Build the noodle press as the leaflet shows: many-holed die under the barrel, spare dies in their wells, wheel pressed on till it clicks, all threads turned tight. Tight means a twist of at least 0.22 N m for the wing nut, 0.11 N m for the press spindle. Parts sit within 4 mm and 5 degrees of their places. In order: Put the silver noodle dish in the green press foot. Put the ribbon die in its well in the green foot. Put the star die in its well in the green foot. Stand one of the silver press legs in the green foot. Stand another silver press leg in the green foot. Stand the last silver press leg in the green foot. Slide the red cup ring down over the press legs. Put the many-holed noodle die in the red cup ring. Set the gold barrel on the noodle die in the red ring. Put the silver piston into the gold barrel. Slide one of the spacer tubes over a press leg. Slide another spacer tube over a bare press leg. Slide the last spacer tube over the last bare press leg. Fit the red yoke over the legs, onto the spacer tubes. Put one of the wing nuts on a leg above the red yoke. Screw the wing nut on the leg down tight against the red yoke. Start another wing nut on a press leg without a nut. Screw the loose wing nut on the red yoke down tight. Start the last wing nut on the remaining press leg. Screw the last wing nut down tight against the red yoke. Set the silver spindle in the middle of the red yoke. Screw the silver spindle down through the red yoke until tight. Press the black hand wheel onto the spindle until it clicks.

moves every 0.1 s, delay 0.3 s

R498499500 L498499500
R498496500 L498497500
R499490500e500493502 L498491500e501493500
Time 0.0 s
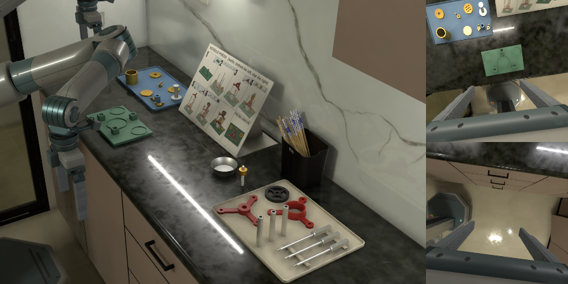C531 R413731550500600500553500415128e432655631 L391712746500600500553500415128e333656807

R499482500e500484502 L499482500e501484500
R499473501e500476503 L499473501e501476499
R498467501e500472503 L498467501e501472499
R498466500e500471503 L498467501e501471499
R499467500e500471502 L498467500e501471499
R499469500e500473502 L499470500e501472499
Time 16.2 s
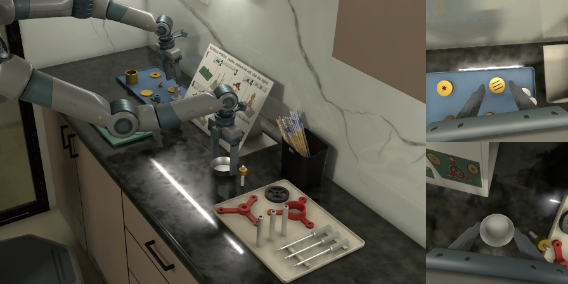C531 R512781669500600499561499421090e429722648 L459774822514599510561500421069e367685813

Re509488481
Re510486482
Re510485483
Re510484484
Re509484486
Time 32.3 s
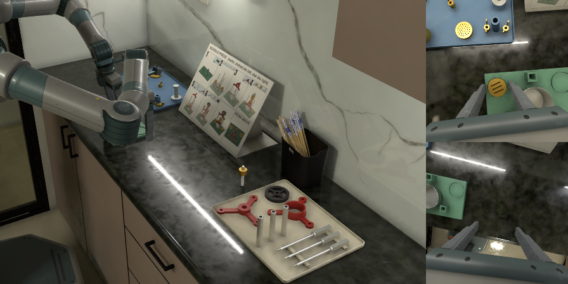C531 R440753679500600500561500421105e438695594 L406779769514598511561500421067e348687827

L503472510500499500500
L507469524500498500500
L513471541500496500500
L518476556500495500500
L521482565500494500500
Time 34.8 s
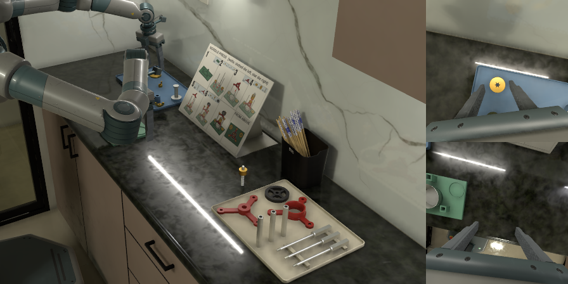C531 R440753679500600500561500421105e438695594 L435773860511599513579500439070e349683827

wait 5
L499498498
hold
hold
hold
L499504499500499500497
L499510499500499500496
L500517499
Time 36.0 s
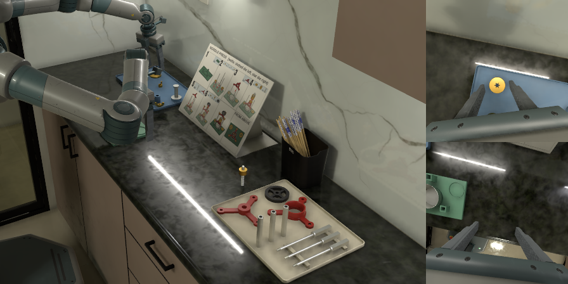C531 R440753679500600500561500421105e438695594 L436774859511598514579500439070e349684827

L500520499
L500517499
L499512500
L499506499
L499502499
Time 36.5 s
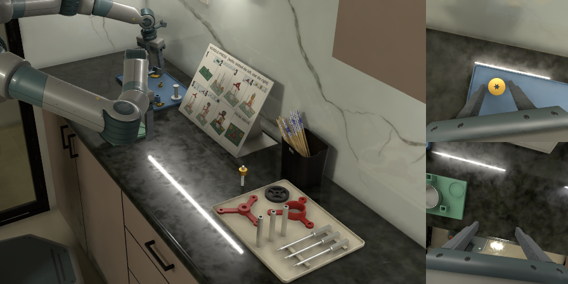C531 R440753679500600500561500421105e438695594 L436780859510599514580500440066e351686825

hold
hold
L499499499500500500460
L499499499500500500460
L499499499500500500460
hold
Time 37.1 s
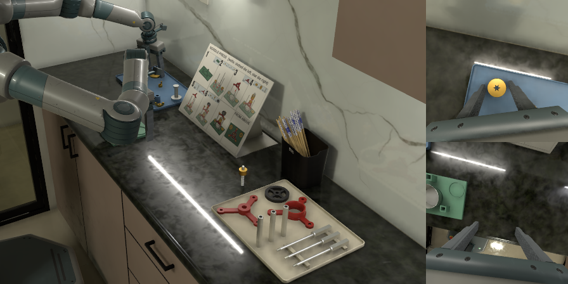C531 R440753679500600500561500421105e438695594 L436782859510598514580500440066e351689824

L499498499501500500460
L499498499501500500490
L499498499500500500490
L499498499500500500490
hold
hold
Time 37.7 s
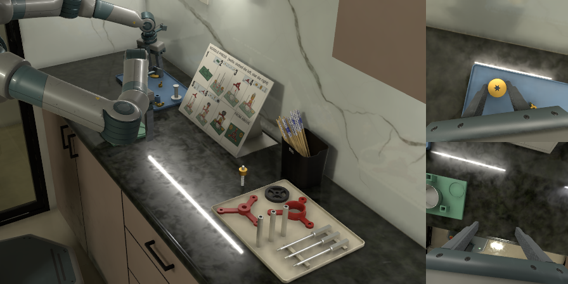C531 R440753679500600500561500421105e438695594 L436783859510598514580500440053e352689824

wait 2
L498492499
L498485498
L498476492
L498471483
L497471466
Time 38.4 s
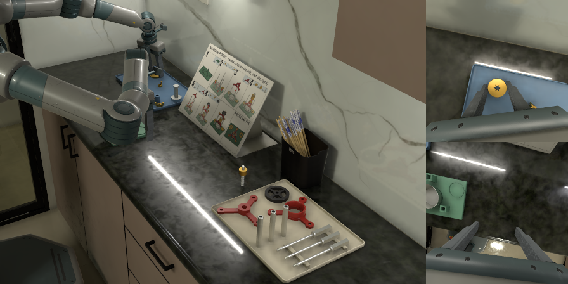C531 R440753679500600500561500421105e438695594 L436782859510598514580500440053e352689824

L497474450
L496479436
L496483430
L496487426
L496490426e509492496
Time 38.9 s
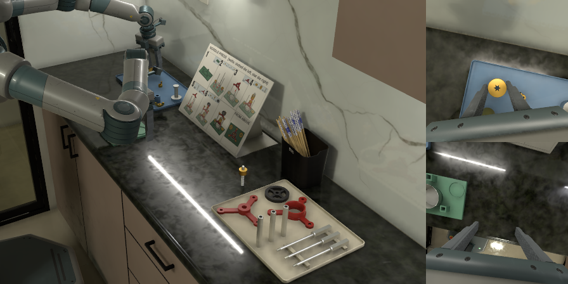C531 R440753679500600500561500421105e438695594 L435773851510598515580501440053e347682828

L496492425e513494493
L496493425e518495490
L496494425
L496495425
L496496425
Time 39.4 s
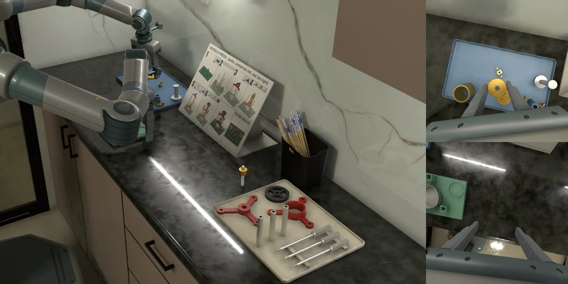C531 R440753679500600500561500421105e438695594 L435768823511598515580501440053e347678829

L496497425
L496498425
L496499426
L496500426499501500500
L496500426
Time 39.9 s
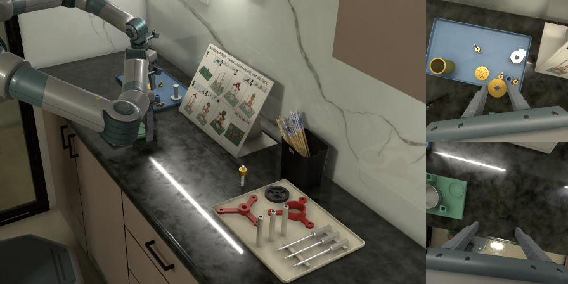C531 R440753679500600500561500421105e438695594 L434766792510598515580501440053e355677824

L496501426
L496503426e537508460
L496505426e536509458
L495508428e535511455
L496511436
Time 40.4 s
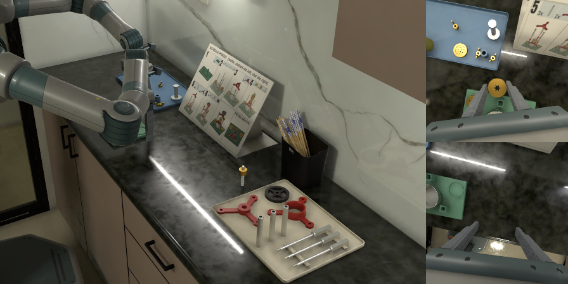C531 R440753679500600500561500421105e438695594 L433767763510598514579500439053e368680813

L496513448
L497514466
L498514481
L498511492
L499508498
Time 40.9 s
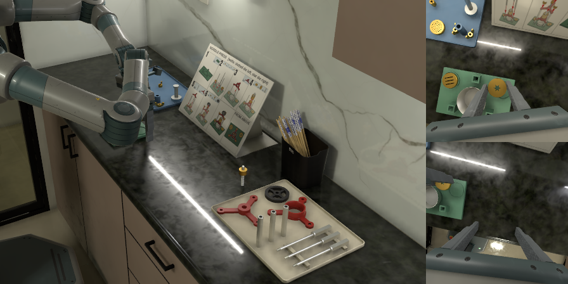C531 R440754678500600500561500421105e438695594 L432771735510598514579501439053e381684796

hold
L499502500
hold
hold
hold
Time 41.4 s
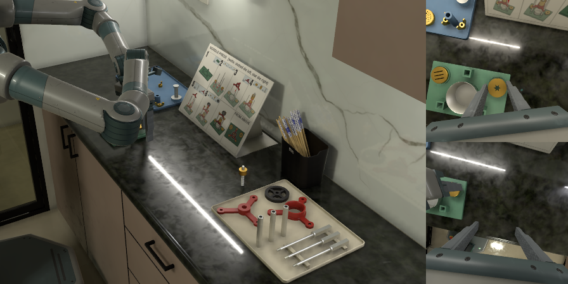C531 R440753678500600500561500421105e438695594 L431775730510599514579500439053e383688792

hold
hold
L498499501
L498500502
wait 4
L499499501
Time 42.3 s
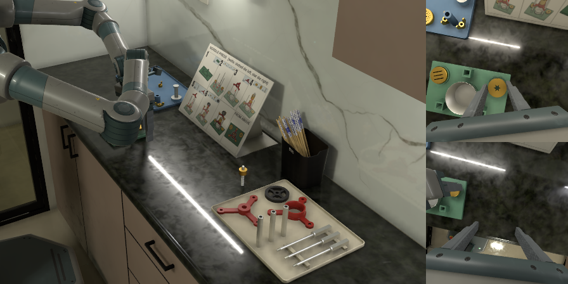C531 R440753678500600500561500421105e438695594 L431776730510599514579500439053e383688792

L499502501
L500504501500500501500
L500506501499500501500
L500506500
L499506501
L499506501
L499506501
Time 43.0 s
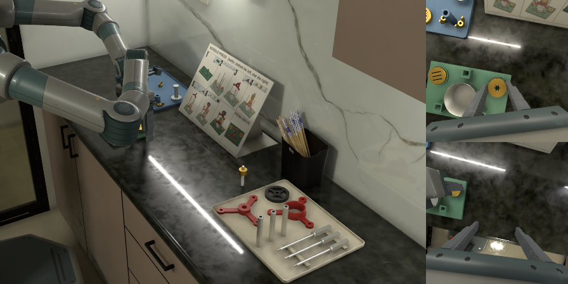C531 R440753678500600500561500421105e438695594 L432778731509599513579501439053e383689792

L499506500
hold
L499499501
hold
hold
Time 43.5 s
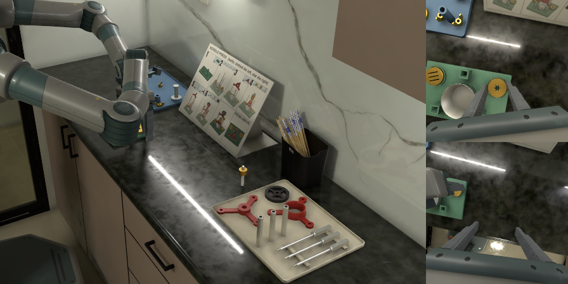C531 R440753678500600500561500421105e438695594 L432780731510599513579500439053e382690792

hold
L498499500
hold
L498499500500500500514
hold
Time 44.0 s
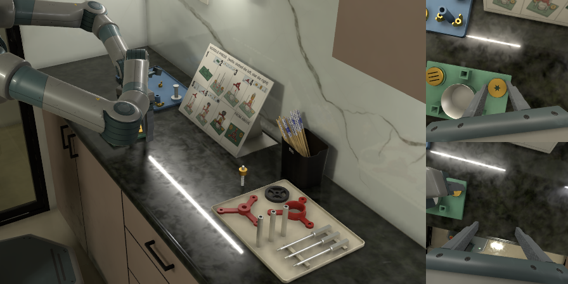C531 R440754678500600500561500421105e438695594 L432780731509599513579500439053e383690792

hold
hold
L499496501
L499490501
L498480503
L496467508
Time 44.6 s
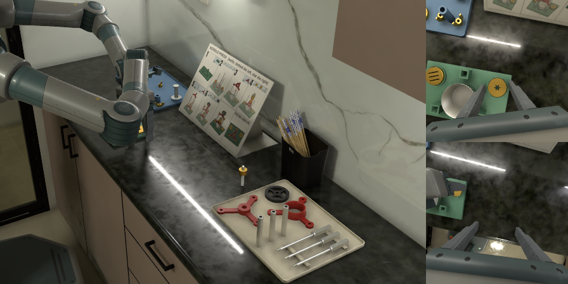C531 R440753678500600500561500421105e438695594 L432780731509599513579500439067e383690792

L492457518499500501500
L486453532
L480456546498500502500
L476463556498500502500
L474469562497500502500
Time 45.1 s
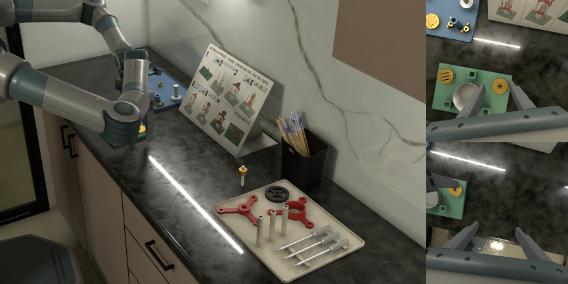C531 R440754678500600500561500421105e438695594 L431769734509599512579500439067e382685795

L473475565498500502500
L472479566498500503500
L472482567498500503500
L472485567498499502500
L472487568498499502500e443491537
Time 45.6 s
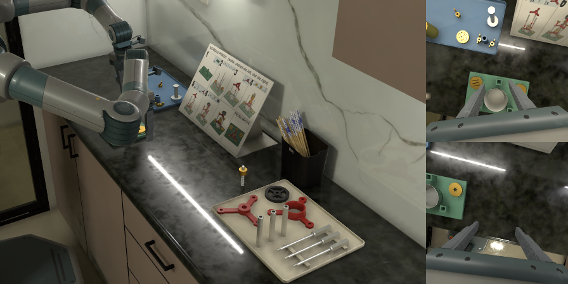C531 R440753679500600500561500421105e438695594 L421756757507599509579500439067e367675815

L472489568498500502500e443490533
L472490568498500502500e445491528
L472493569498500502500e444495525
L471495568498500502500e446498521
L471496569498500502500e450498517
